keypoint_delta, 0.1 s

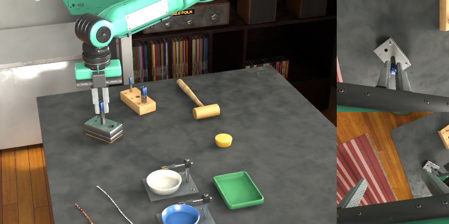R -397 427 1365, 0 100 0, 100 0 9, 110. L -182 683 1247, 1 100 -1, 99 -1 15, 11. Camera 764, -1 49 87, 100 2 0

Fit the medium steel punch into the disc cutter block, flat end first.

R500500501500500499500500499 L498503496491501504513501508
